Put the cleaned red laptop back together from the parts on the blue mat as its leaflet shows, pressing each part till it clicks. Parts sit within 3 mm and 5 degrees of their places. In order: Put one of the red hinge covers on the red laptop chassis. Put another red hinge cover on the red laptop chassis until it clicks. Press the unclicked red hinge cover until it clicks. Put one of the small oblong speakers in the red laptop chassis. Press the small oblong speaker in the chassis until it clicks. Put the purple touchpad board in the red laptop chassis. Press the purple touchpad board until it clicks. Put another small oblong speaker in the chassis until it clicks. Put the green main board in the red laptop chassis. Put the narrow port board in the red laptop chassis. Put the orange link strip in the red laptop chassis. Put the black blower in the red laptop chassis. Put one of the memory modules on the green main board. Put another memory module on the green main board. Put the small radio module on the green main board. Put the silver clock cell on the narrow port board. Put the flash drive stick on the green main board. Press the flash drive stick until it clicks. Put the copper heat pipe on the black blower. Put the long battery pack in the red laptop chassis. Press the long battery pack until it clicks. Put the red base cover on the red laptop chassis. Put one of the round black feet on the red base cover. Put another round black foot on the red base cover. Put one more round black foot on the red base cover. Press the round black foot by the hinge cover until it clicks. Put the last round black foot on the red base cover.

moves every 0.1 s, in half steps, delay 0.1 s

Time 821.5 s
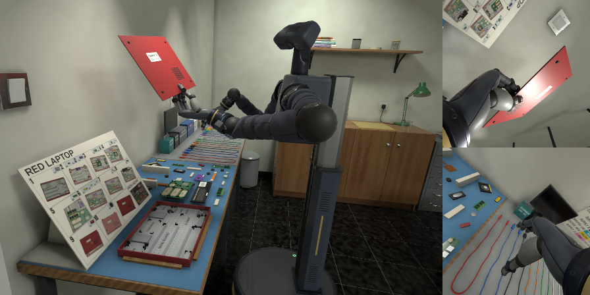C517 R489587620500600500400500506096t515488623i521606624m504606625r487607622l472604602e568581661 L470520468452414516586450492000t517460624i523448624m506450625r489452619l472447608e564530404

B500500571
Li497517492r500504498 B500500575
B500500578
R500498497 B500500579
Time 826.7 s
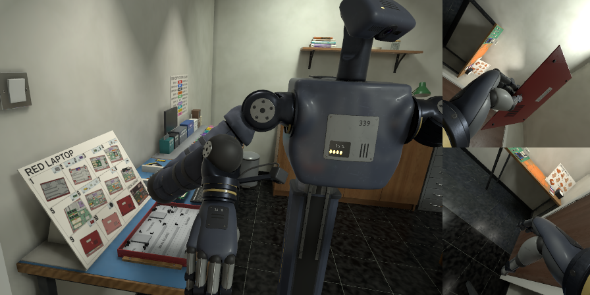C517 R503588338500600500491500400096t515488623i521606624m504606625r487607622l472604602e465581419 L654520313482414452510450586000t515458623i523446625m503449625r489451619l472447608e722531407

B510500500
B503500498
B499500492
B499500485
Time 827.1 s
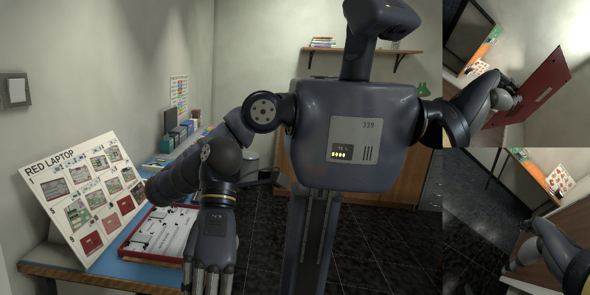C517 R502587335500600500490500401096t515488623i521606624m504606625r487607622l472604602e464581415 L652520309482414453511450586000t515458623i523446625m503449625r489451619l472447608e721531401

B500500477
B500500470
R497500500 L497500498 B500500462
B500500456
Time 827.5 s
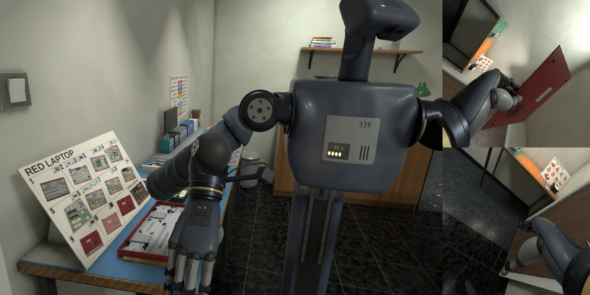C517 R493587343500600500481500402096t515488623i521606624m504606625r487607622l472604602e462581426 L641520304478414454519450585000t515458623i523446625m503449625r489451619l472447608e717531389

Lt497461475m502511494 B500500450
R499500502 L497498500 B500500445
B500500439
B500500434
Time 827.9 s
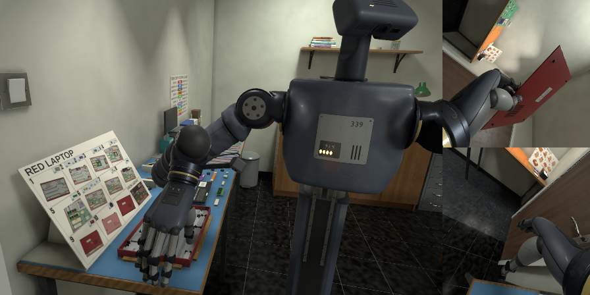C517 R478587360500600500465500406096t515488623i521606624m504606625r487607622l472604602e462581447 L617520296470414459533450580000t515458623i523446625m502449625r489452618l472447608e707531367

R499500502 B500500430
R499500502500502500500 L499498502500502500500 B500500426
B500500423
B500500421
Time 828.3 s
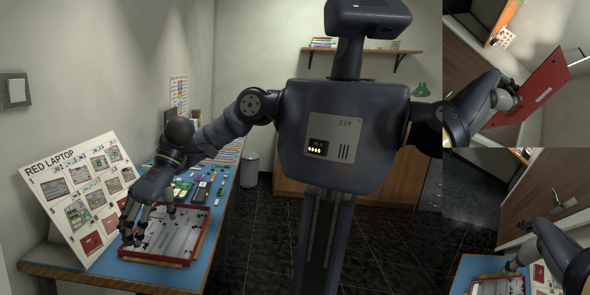C517 R464587386500600500444500417096t515488623i521606624m504606625r487607622l472604602e467581474 L584520293461414467550450570000t515458623i523446625m502449625r489452618l472447608e688531342

R500500503 B500500419
B500500418
B500500418
B500500418
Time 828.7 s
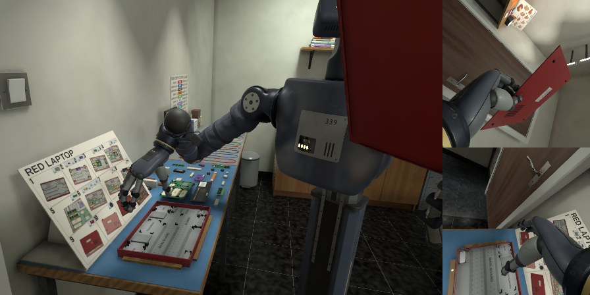C517 R455587414500600500427500431096t515488623i521606624m504606625r487607622l472604602e477581496 L553520296455414476564450558000t515458623i523446625m502449625r489452618l472447608e668531324

Li497522489m503512493 B500500419
B500500420
B500500423
Lt497462475i499524488m502512494 B500500426
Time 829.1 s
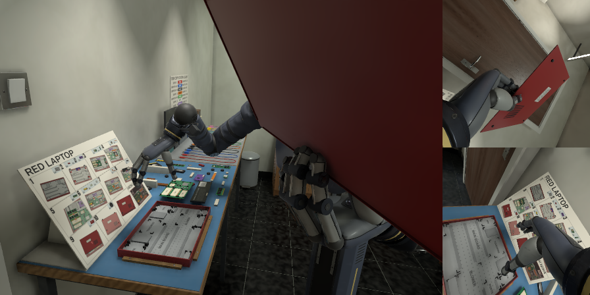C517 R454587451500600500411500454096t515488623i521606624m504606625r487607622l472604602e500581526 L515520311450414489578450538000t515458623i520446625m503449625r489452618l472447608e630531304

B500500430
B500500434
B500500440
R500500497 B500500445
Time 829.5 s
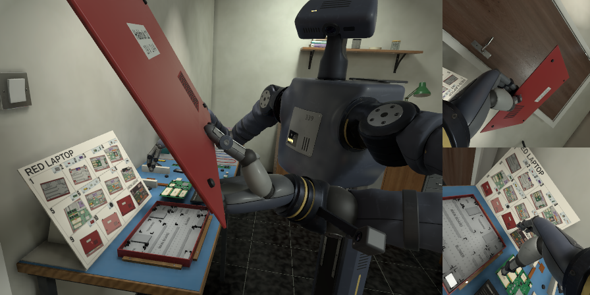C517 R459587477500600500404500473096t515488623i521606624m504606625r487607622l472604602e520581542 L491520328449414499584450521000t515458623i520446625m505449625r489452618l472447608e602531298

B500500451
L501500498 B500500457
B500500463
B500500470
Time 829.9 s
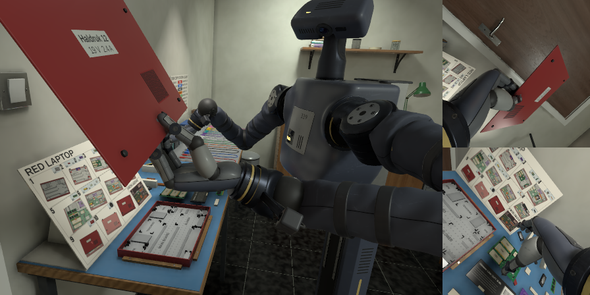C517 R466587494500600500401500486096t515488623i521606624m504606625r487607622l472604602e534581550 L477520341449414506586450510000t515458623i520446625m505449625r489452618l472447608e583531297

L501498498 B500500478
B500500486
R500498497500498500500 L502498497 B500500493
hold
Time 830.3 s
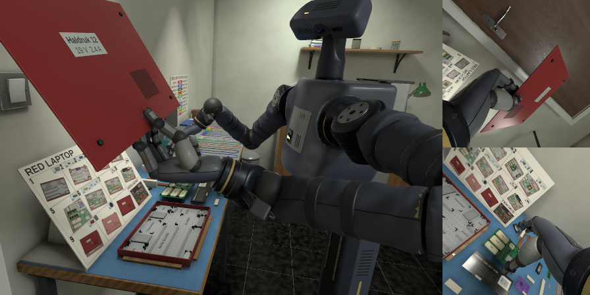C517 R469587499500600500400500491096t515488623i521606624m504606625r487607622l472604602e540581552 L473520346450414509586450505000t515458623i520446625m505449625r489452618l472447608e576531297

hold
hold
hold
Ri499500500m500491500r500498500
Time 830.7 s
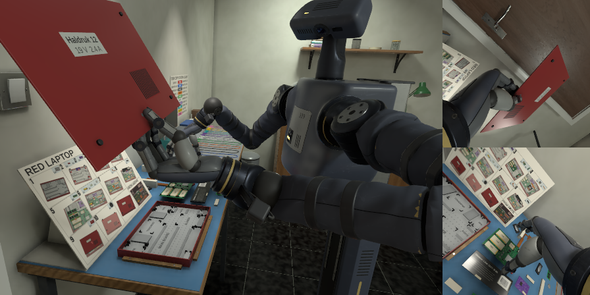C517 R469587499500600500400500490096t515488623i521606624m504606625r487607622l472604602e540581552 L473520346450414509586450505000t515458623i520446625m505449625r489452618l472447608e576531297

Ri497500500m500470494r500475500l501490505
Ri495500500m501447474r501445484l504460505
Ri495500500m502450454r502441459l507438483
Rm502471457r502463446l506449456
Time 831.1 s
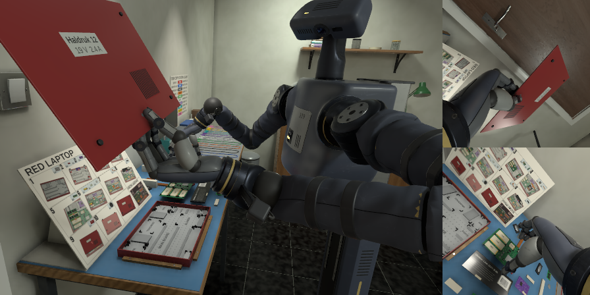C517 R469587499500600500400500490076t515488623i516605624m505553599r488552605l476562606e539581552 L473520346450414509586450505000t515458623i520446625m505449625r489452618l472447608e577531297

Rr501488463l503476457
Rr501499485l500498474
Rr501500496l500500494
Rl501500498
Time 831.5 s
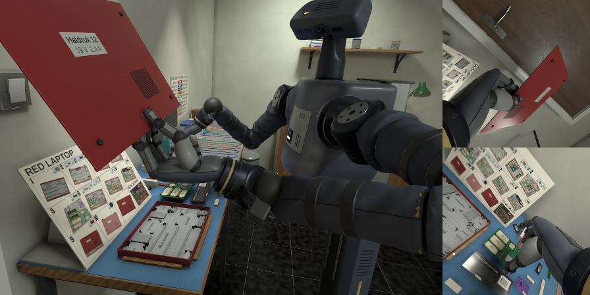C517 R469587499500600500400500490072t515488623i515605624m506544574r490540567l478538562e539581552 L473520346450414509586450505000t515458623i520446625m505449625r489452618l472447608e577531297

R502500501t500502500i500496501r500500499l501500498
R503494512500504500500t500510501i500484501
R505488529500508500500t500513501i500483497l500501498
R509488554500512500500t500514499i500487493
R513490575500518500500t500512492i501487483
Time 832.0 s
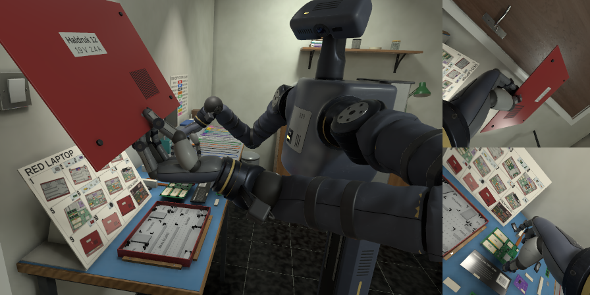C517 R469586502500600500400500493055t515497624i515590624m506544574r490540566l479539560e541580553 L473520346450414509586450505000t515458623i520446625m505449625r489452618l472447608e577531297

R515496589500522500500t500514484i501490486 L500498503
R514500597500524500500t500510485i500497493
R516504598500524500500t500504491i500499498
R516508598500526500500t500502498i500499499 L501500498
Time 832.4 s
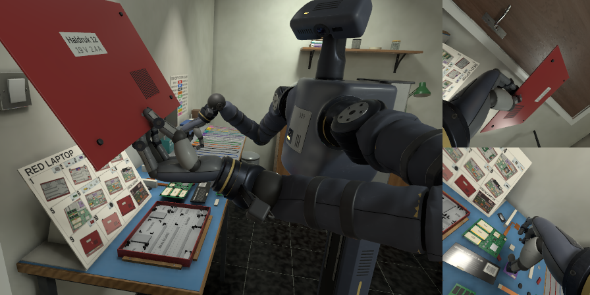C517 R472585524500600499401500511031t516515609i516578609m506544574r490540566l479539559e556578558 L473520346450414509586450505000t515458623i520446625m505449625r489452618l472447608e576531297

R515512599503526500500t500507499i501492497m500500498r500500498l500500499
R516516601503524500500t500501500i500499500m500499500r499500500l500499500 L500498500
R518520599501524498500t501506498i501495499m500500499r500500499l500500499
R516524598501526498500t500498499i499503501m500500501r500500501l500500501
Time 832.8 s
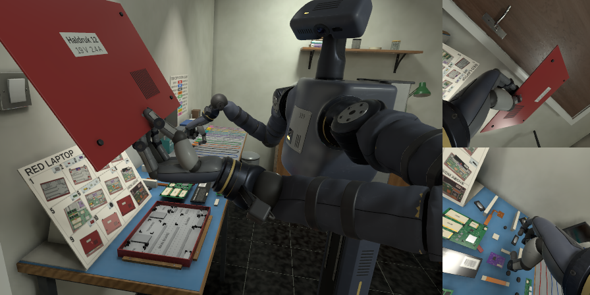C517 R474588546500600499405500530025t516518608i516574607m506543574r490540566l479539559e566580557 L473520346450414509586450505000t515458623i520446625m505449625r489452618l472447608e576531297

R514530597502526501500
R514534594502524501500
R515540589501522498500t500499500
R514546587501522498500
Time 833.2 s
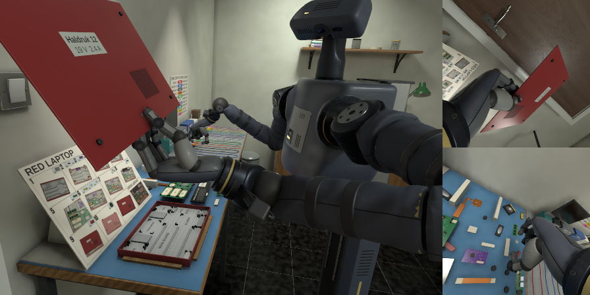C517 R476593564500600499411500545027t516517607i516576608m506544574r490540566l478539560e570583554 L473520346450414509586450505000t515458623i520446625m505449625r489452618l472447608e576531297

R512556583502520501500
R513566575502520501500
R510572563502516501500
R506578548502512501500
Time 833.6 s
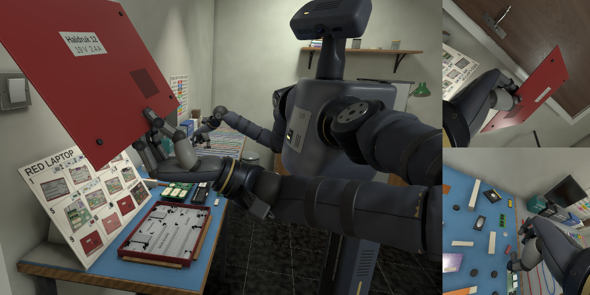C517 R479606583500600499419500559027t516517607i516576608m506544574r490540566l478539560e572585552 L473520346450414509586450505000t515458623i520446625m505449625r489452618l472447608e576531297

R503574530500508500500
R502564514500504500500
R499548504
R498534499
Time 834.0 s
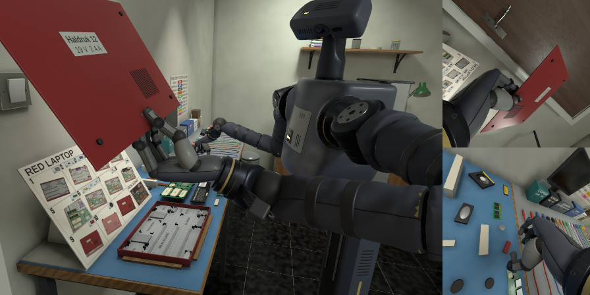C517 R480621591500600499423501564027t516517607i516576608m506544574r490540566l478539560e573589548 L473520346450414509586450505000t515458623i520446625m505449625r489452618l472447608e576531297

R498518499
Lt498462476i499523488m500512493r500503498
hold
hold
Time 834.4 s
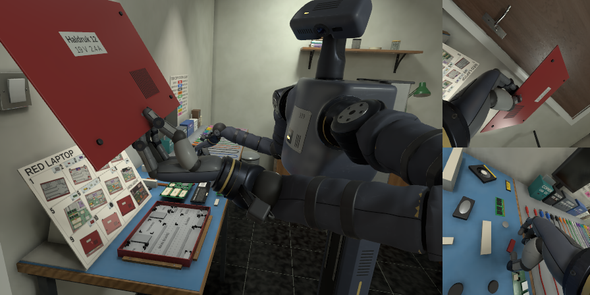C517 R480626591500600499423500564027t516517607i516576608m506544574r490540566l478539560e572590547 L473520346450414509586450505000t515458623i520446625m506449625r489452618l472447608e576531297

R502500501 Li498520490m497513493
hold
hold
Lm502511494
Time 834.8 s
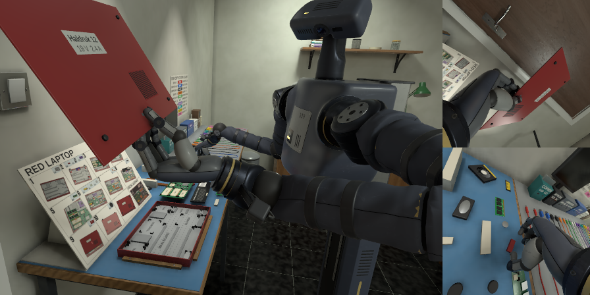C517 R480626591500600500423500564027t516517607i516576608m506544574r490540566l478539560e573590547 L473520346450414509586450505000t515459624i521447625m503450625r488452618l472447608e576531297

hold
R504508498501502498500
R507520498503504500500
R506526499
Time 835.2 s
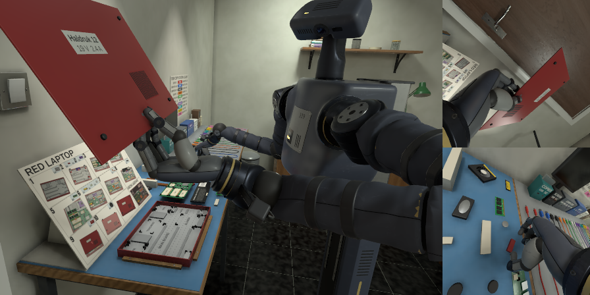C517 R480627591500600500424500565027t516517607i516576608m506544574r490540566l478539560e573591546 L473520346450414509586450505000t515459624i521447625m502450625r488452618l472447608e576531297

R503524500500502500500
R500516500
hold
Lm503512493r501502499
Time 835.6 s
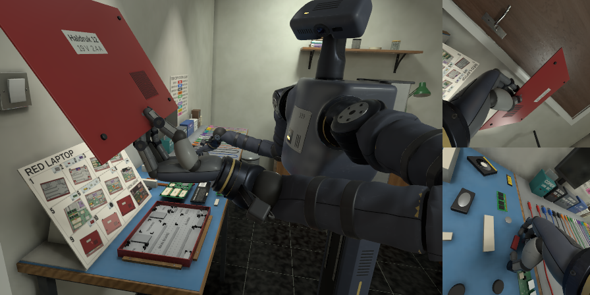C517 R481632591500600501425500566027t516517607i516576607m506544574r490540566l478539560e573592544 L473520346450414509586450505000t515459624i522447625m502450625r488452618l472447608e576531297

Ri500501500
hold
hold
R500504500
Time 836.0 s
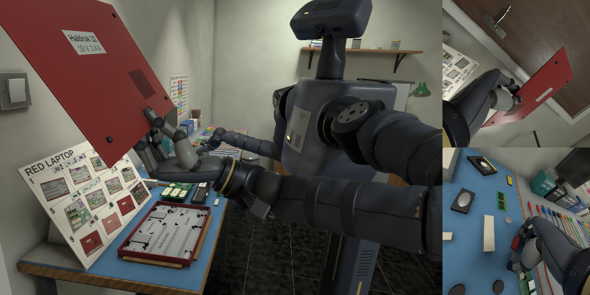C517 R481632590500600501425500566027t516517607i516576607m506544574r490540566l478539560e573592544 L473520346450414509586450505000t515459624i522447625m509449625r489451618l472447608e576531297

hold
hold
R500498500t500501500i500499501
R500492500t501505500i501495501
R500492500i501495500
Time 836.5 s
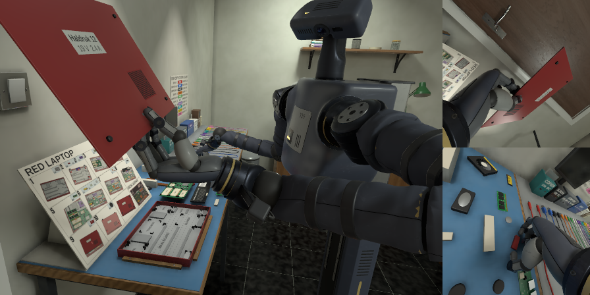C517 R481631590500600500424500566025t516519607i516575608m506544574r490540566l478539560e573592545 L473520346450414509586450505000t515459624i522447625m508449625r489451618l472447608e576531297

Rt501504500i501495500
R502498501i500495500 Lt499461476i497519491m497514492
Rt500501500i500495500
Rt499496500i500495500
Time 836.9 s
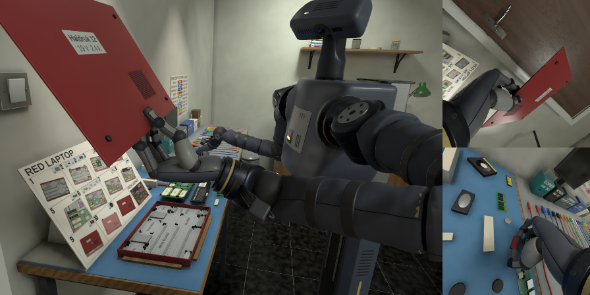C517 R481631590500600501424500566018t517523607i517569608m506544574r490540566l478539560e573592545 L473520346450414509586450505000t515459624i522447625m505449626r489451618l472447608e576531297

Li497519490m501512493
Rt500502499i500498499m500500499r500500499l501500499
Rt501507499i501497498m500500497r500500497l501500497
Rt501506499
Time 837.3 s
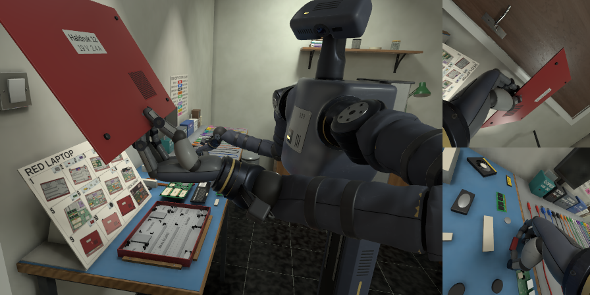C517 R481630590500600501424500566018t517522607i517567608m506544573r490540565l479539559e573592545 L473520346450414509586450505000t515459624i522447625m504449625r489451618l472447608e576531297

Rt500505499i501495498m500500497r500500497l500500497
Ri501494497m500500497r500500497l500500497
Rt500505498i501493497m500500497r500500497
Rm500500497r500500497l501501498
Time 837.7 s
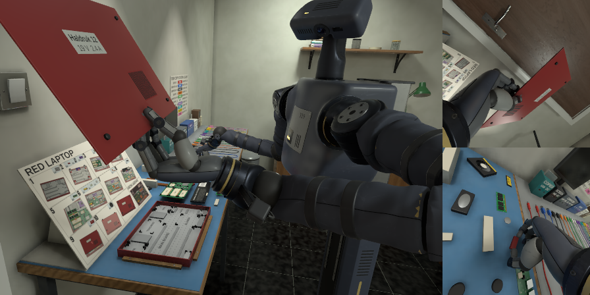C517 R481630590500600501424500566017t517523607i518567608m506544570r490540562l479539555e573592545 L473520346450414509586450505000t515459624i522447625m504449625r489451618l472447608e576531297

R500496500m500500497r500501497l501501498
R498484499
R498472489500496500500m500500497r500501498l500501498
R499466472500490500500
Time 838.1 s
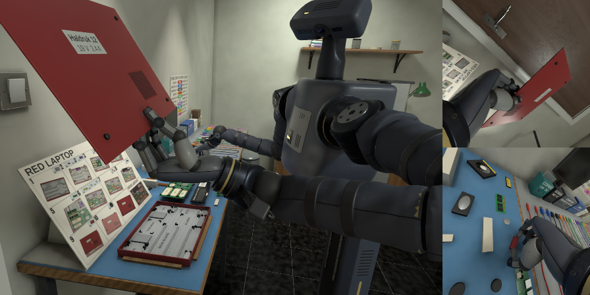C517 R481627589500600500424500565017t517523607i518568608m506544566r490541558l479540553e574591545 L473520346450414509586450505000t515459624i522447625m504449625r489451618l472447608e576531297

R500466447502482501500
R498470420500474503500m500501498r499501498l500501499
R497476405499470502500
R496482399500466500500e528496496
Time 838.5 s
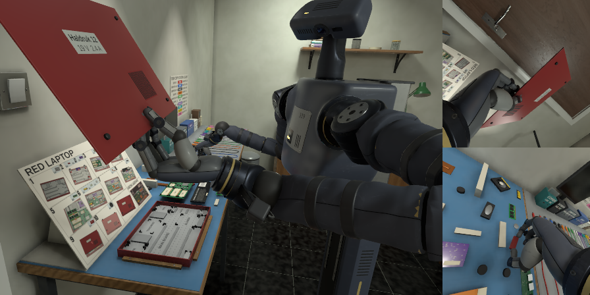C517 R481620574499600501414498550017t517523607i518568608m506545563r490542556l478542551e579591544 L473520346450414509586450505000t515459624i522447625m504449625r489451618l472447608e576531297

R496486396502466501500e525494497
R496488396500466503500
R496490396499464502500
R497492395499464502500t499504498r500501500
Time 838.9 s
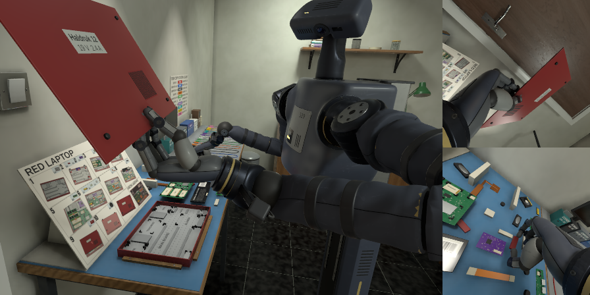C517 R481618553497600502404497529018t517523607i518568608m506545563r490542556l478542551e583590544 L473520346450414509586450505000t515459624i522447625m504449625r489451618l472447608e576530297

R497492395499466502500
R496494396499466502500
R496494396499464502500
R496494396499464502500
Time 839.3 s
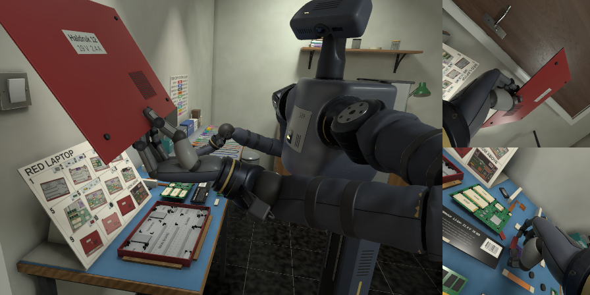C517 R481616530496600501400496503017t517523607i518567608m506545563r490542556l478542551e583590543 L473520346450414509586450505000t515459624i522447625m504449625r489451618l472447608e576530297

R496496396498466503500
R496496396498466503500
R496496396499466502500
R495498395499466502500 Lt501461476i497520490m501513492r500503498
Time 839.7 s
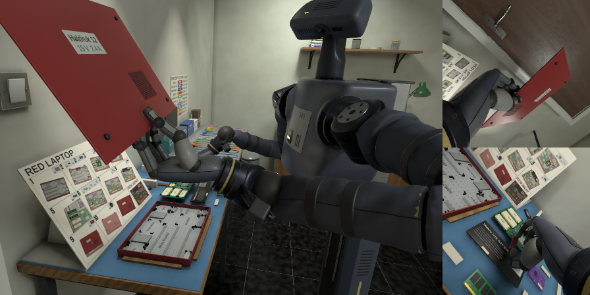C517 R481615504494600499404494473018t517523607i518567608m506545563r490542556l478542551e576592544 L473520346450414509586450505000t515459624i522447625m504449625r489451618l472447608e576530297

R495500395498464503500
R496498396498464503500
R498498398499466502500e445526473
R496500396497466500500e441528465
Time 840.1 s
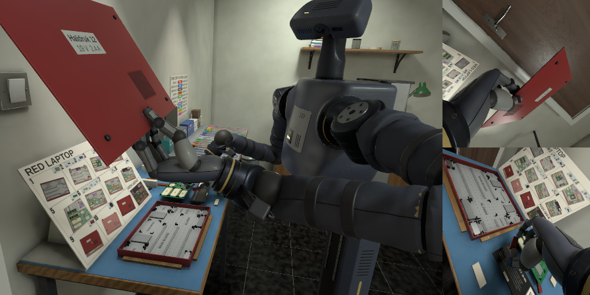C517 R481615484493600497413492451018t517523607i518567608m506545563r490542556l478542551e567595542 L473520346450414509586450505000t516459624i522447625m508449625r489451618l472447608e576530297

R495500395496466502500e441526462
R495502395496464502500e439522458
R496502396496464502500
R496502396499466502500
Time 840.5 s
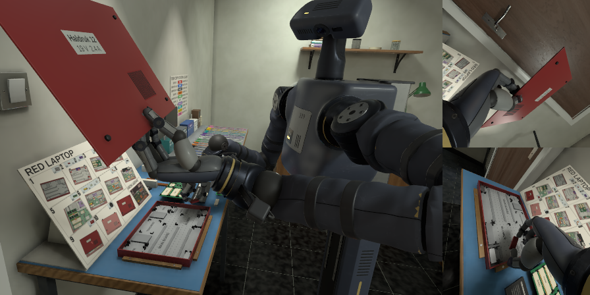C517 R480616457493600493432490428018t517523607i518567608m506545563r490542556l478542551e551602530 L473520346450414509586450505000t516459624i522447625m508449625r489451618l472447608e576531297

R496504396499466502500
R496504396496466502500 Li497519491m497514492
R495506398496466502500
R495506398497466500500t499505497i501494498e447506434
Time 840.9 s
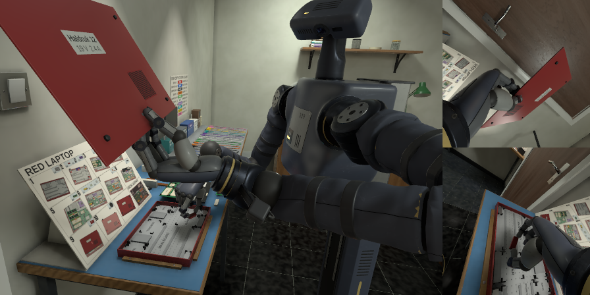C517 R480617434494599491453489412018t517523607i518567608m506545563r490542556l478542551e538604517 L473520346450414509586450505000t516459624i522447625m505449625r489451618l472447608e576531297

R495508398497466500500e449502431 Lt501461476i497520489r500502499
R495510401497468500500e453496436
R496514414497472500500e452490454
R498516430496476499500e449480478 Li497519491
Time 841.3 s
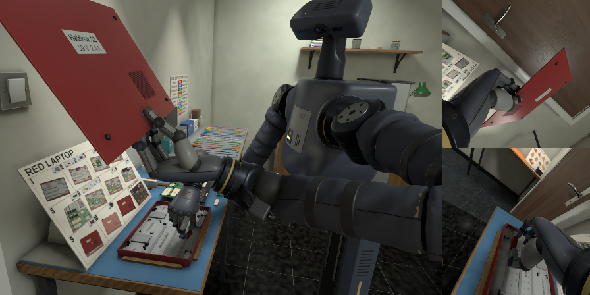C517 R480619414496599489473488404017t516524607i518568609m506545563r490542556l478542551e530604505 L473520346450414509586450505000t516459624i522447625m505449625r488451618l472447608e576530297

R498518453497484500500e458478496
R497522480e478486506 L500498503
R500518497497498500500e494496511 Li498521489m501513492
R502508501e500500507
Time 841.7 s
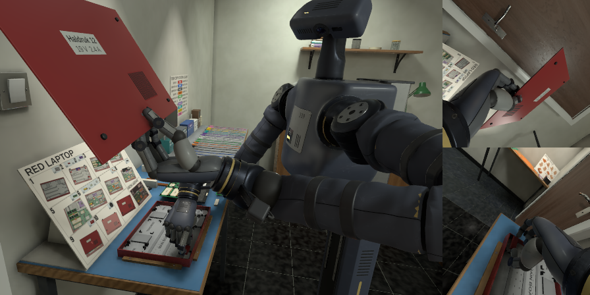C517 R480623406497599488483487402017t516524607i518568609m506545563r490542556l478542551e521600502 L473520346450414509586450505000t515459624i521447625m504449625r488451618l472447608e576531297

hold
Li499522489m503511494
hold
hold
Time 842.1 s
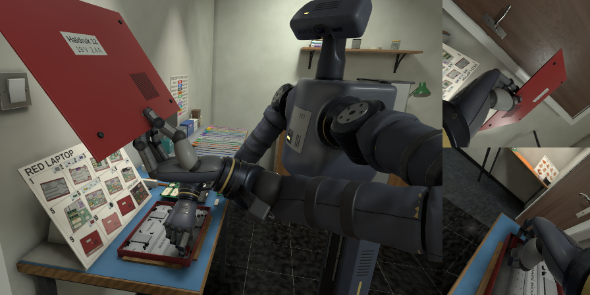C517 R480624406497599487484486402017t516524607i518568609m506545563r490542556l478542551e521600503 L473520346450414509586450505000t515459624i520447625m502450625r488452617l472447608e576531297

R499500502500502503500
R500500500504502505500
R500500500504502505500
R500500500502502507500
